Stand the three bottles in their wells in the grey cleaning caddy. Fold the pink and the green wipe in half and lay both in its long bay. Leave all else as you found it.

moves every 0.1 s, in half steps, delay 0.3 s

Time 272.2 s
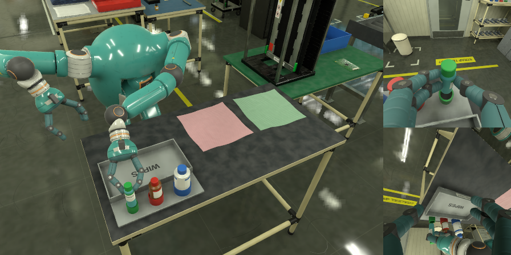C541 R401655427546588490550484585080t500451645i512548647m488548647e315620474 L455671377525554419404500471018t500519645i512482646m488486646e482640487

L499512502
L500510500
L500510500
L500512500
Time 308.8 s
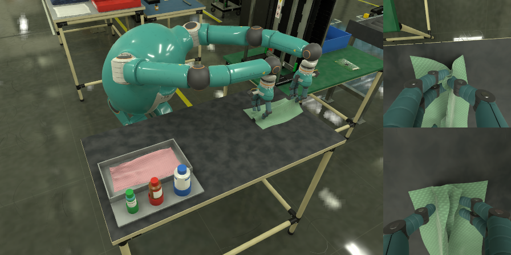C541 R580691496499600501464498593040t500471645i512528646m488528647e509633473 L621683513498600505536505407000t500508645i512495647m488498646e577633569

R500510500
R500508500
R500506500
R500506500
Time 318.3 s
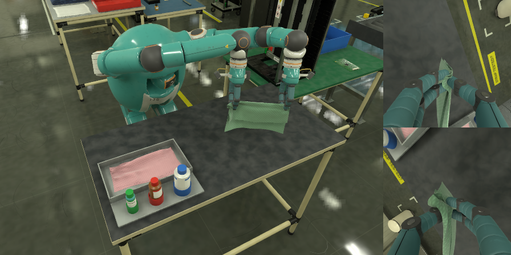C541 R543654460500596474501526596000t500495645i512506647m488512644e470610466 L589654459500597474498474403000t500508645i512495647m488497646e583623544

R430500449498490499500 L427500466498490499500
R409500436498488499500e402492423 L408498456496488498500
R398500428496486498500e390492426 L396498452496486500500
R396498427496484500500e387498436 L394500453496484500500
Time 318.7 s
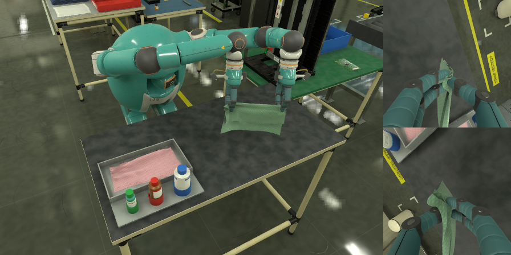C541 R536654455501596473498527596000t500495645i512506647m488512644e460610456 L583654456501596474502474404000t500508645i512495647m488497646e581622541

R398500428497484501500e386506446 L395500451497484501500
R400502429497486501500e386508458 L395500451497486501500
R398500428497486501500e386512467 L395500451496486498500
R398498428497486501500e383512477 L394498453496486498500
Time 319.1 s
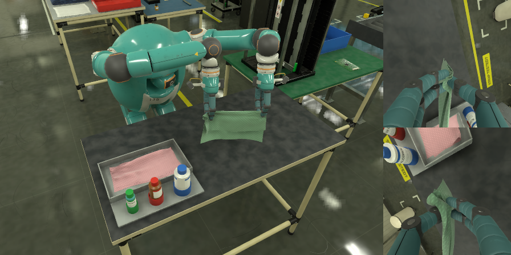C541 R514654440505595470488530595000t500495645i512506647m488512644e436609442 L560654446505596471512471405000t500508645i512495647m488498646e574621530

R398500428496486500500e385512487 L392500452496486500500
R399500426496486500500e385514496 L392502452496486500500
R401500427497486501500e392516504 L393500450496484500500
R402500428497486501500t500515493 L393500450496484500500
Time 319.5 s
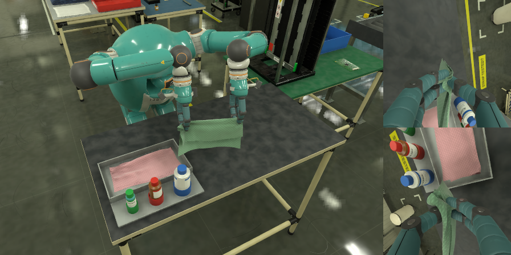C541 R492655425509595469478532592000t500495645i512506647m488512644e410612437 L537653436509595470522469407000t500508645i512495647m488498646e562618517

R400498429496484500500 L392500452496486500500
R401498430496484498500 L392500452496486500500
R403500431496486498500 L394500453496486498500
R416500437496488500500t500515492i500482492m500498499 L405500457496488498500
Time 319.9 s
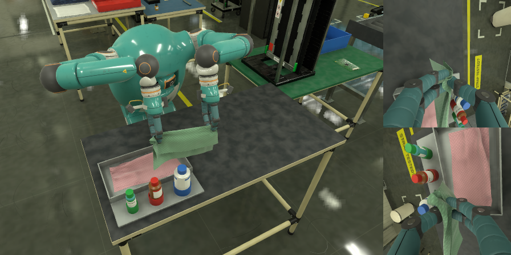C541 R470655410512594468468535588000t500495645i512506648m488512644e388616440 L514654426512594468532466412000t500507645i512495647m488498646e543617505

R437500453497490501500 L430500470496490500500
R460500472497494501500 L457500479496494500500
R482498486 L482500491
L495500497
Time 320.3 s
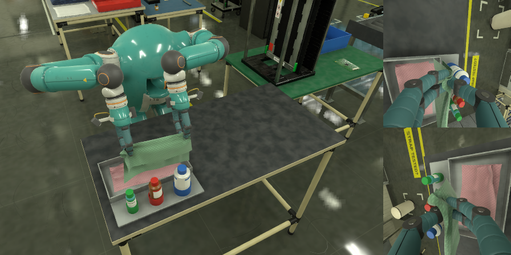C541 R450655396517593467460537584000t500496645i512506648m488512644e374619445 L492654417516593468540464416000t500507645i512495647m488498646e519616498

R500500500500500500500
hold
hold
hold
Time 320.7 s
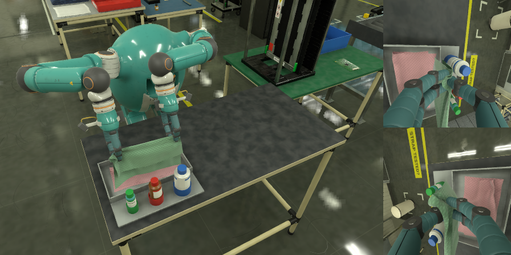C541 R447654394517592466458538583000t500496645i512506648m488512644e372619445 L489654415517593467541463417000t500507645i512495647m488498646e515616498

L502500501
hold
hold
hold
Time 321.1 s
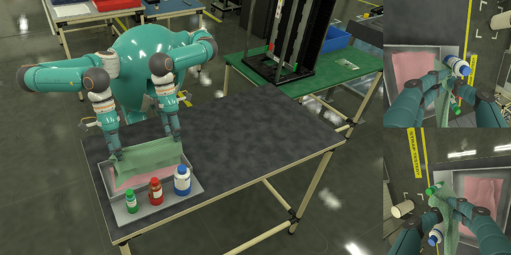C541 R447654394517592466458538583000t500496645i512506648m488512644e372619445 L489654415517593467541463417000t500507645i512495647m488498646e515616498

hold
R506490519504500502500e504488502 L507490517504498502500
R512480541505500503500 L515480540505498503500
R524470567509498505500 L525470568509500505500
R533468588512498507500 L533468588512500507500
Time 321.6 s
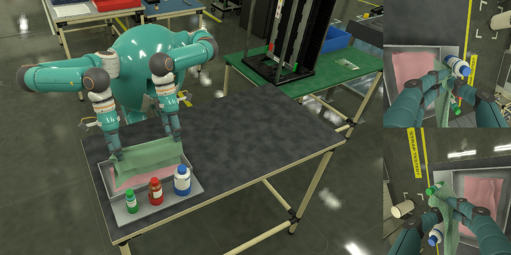C541 R447654395517593467458537583000t500496645i512506648m488512644e373618446 L489653416517593468542464417000t500507645i512495647m488498646e517616498

R543472598514500507500 L543474598514500507500
R550484599516500508500 L550484601516498508500
R557494598516500508500e558478485 L558494601518498509500e593484551
R559500597516500508500e564476486 L560500600518500509500e589482558
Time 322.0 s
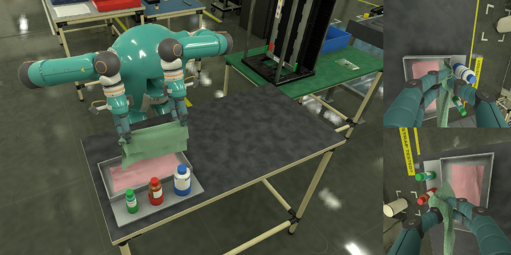C541 R454648412513596475456529585000t500496645i512506648m488512644e378615444 L496647433513596474543471415000t500507645i512495647m488498646e535612503

R559502597516500508500e568480486 L560504600516500508500e583480566
R562504596514498507500e574482489 L561504598516500508500e578484571
R562504596514498507500e579482492 L561504598519500508500
R562504596514500507500e582482496 L561504598518498509500
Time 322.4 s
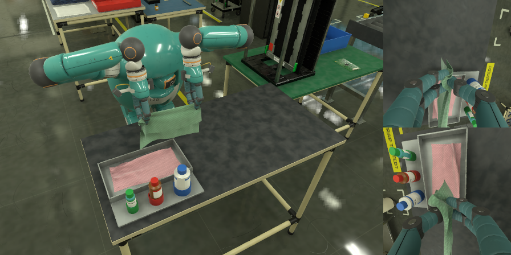C541 R467647434508599486455516588000t500496645i512506648m488512644e391610441 L509647455507599485545483412000t500507645i512495647m488498646e555608516

R560504595517500507500e583484501 L561506598516498508500
R560506595517500507500e583486505 L562506596516500508500
R555512584514500507500 L557510585517500507500
R550520567514498507500 L552520568517500507500
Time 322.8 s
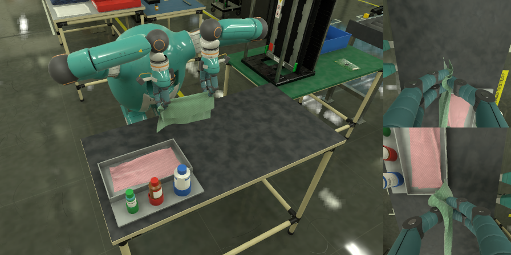C541 R480648455502600496454504589000t500496645i512506648m488512644e409606440 L522648476502600496546496412000t500507645i512495647m488498646e570609531

R545536544515498506500 L546536545514500507500
R541550526515500506500 L541550524514500507500
R538560509514500507500e540530496 L537560506515500506500m500511495
R535562494512500507500 L535562494513500505500
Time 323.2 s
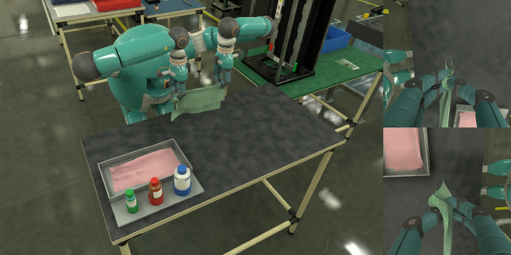C541 R492653470497600507453492588000t500496645i512506648m488512644e425607441 L534652491496600507546508412000t500507645i512495647m488498646e580614544

R531556480507500504500 L532556483509500505500
R525548470504500502500 L527548471
R523542465503500499500 L523542465502500501500
R522538462503500499500 L523540460
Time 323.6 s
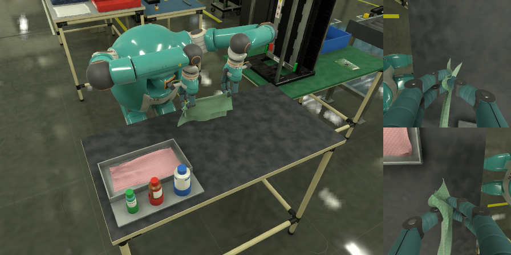C541 R499665469492599515454483587000t500496645i512506648m488512644e433614439 L541664491492598516546518413000t500508645i512495647m488498646e582621545

R522538459502500501500 L524538459502500501500e492514473
R522538459502500501500 L522538459
R522538458 L522538458
R522538458e515518501 L524538459
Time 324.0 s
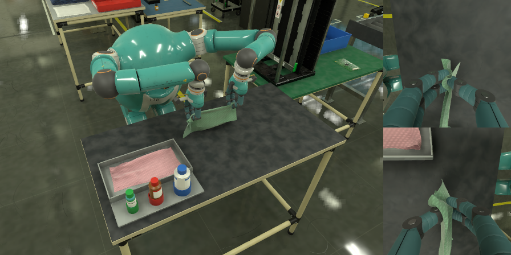C541 R504674461491598517454481587000t500496645i512506648m488512644e436621438 L546673482491598518545520413000t500508645i512495647m488498646e581625540

R522532462 L523532460
R521528461496500498500 L521528464497500496500
R520526463495500497500 L520526463496500495500
R520526463493500496500 L520526463493500496500
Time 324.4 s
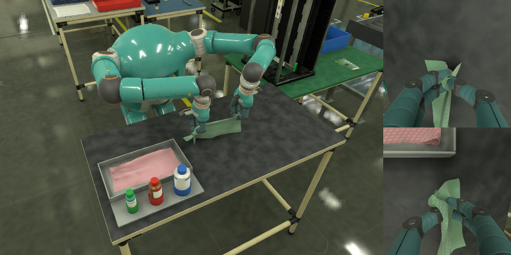C541 R509682452491598518454480587000t500496645i512506648m488512644e440625438 L551681474490598519545521413000t500508645i512495647m488498646e579630534

R521524461493500496500 L522524462493498496500
R522524462491500495500 L522522462491500495500
R519520465493500496500 L519520465493500496500
R516516470493500496500 L516516470493500496500
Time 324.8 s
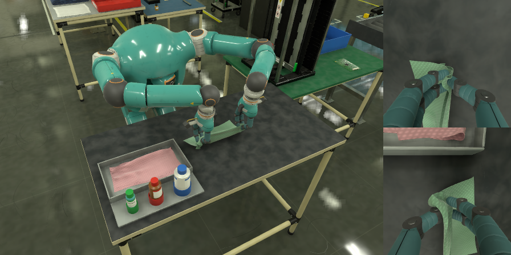C541 R513687444493599514454485587000t500496645i512506648m488512644e443629439 L555687465493599515546516413000t500508645i512495647m488498646e577632529

R509510482 L509510482
hold
hold
R500500500
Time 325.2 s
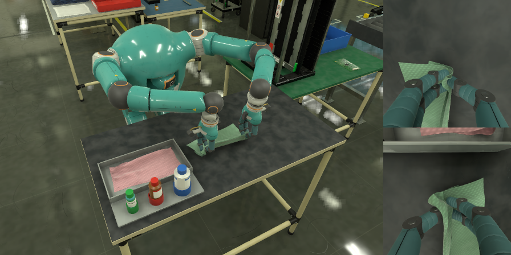C541 R516691437495599509453490588000t500496645i512506648m488512644e445631440 L558690459495599510546511412000t500508645i512495647m488498646e575634527

Ri500483493 Lt500487494m500510495
Rt500504496i500493496m500504501 Lt500497497i500502497m500500498
Rt500483500i500514499m500515503 Lt500515501i500483500m500482501
Rt500471500i500527499m500522503 Lt500526501i500476500m500471501
Rt500472501i500528500m500519502 Lt500528502i500477501m500474501
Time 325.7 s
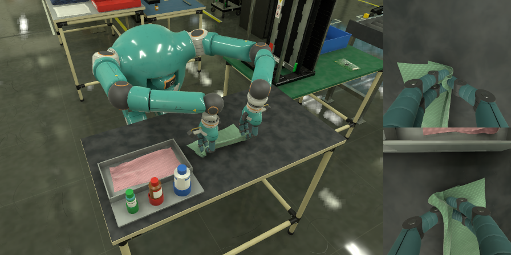C541 R516691437495599509453490588000t500495645i512506648m488512644e445631440 L558690459495599510546511412000t500507644i512495647m488498646e575634527

Rt500480500i500520499 Lt500518500i500480500m500479500
Rt500491500i500509499
Li500493500m500494500
hold
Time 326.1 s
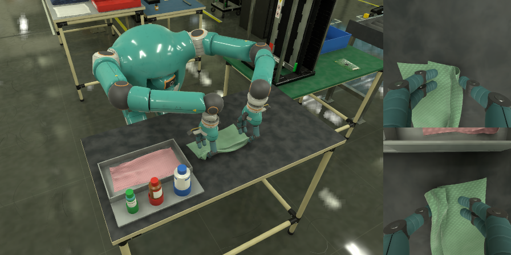C541 R516691437495599509453490588048t500467645i512532647m488533647e445631440 L558690459495599510546511412046t500534646i512471647m488470647e575634527

Rm500501500
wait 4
R501500498e499492502 L502500496
R507496488498500499500 L507496488498500499500
R512490477496500498500 L513492480495498497500
R514488473495500497500 L513486475493498496500
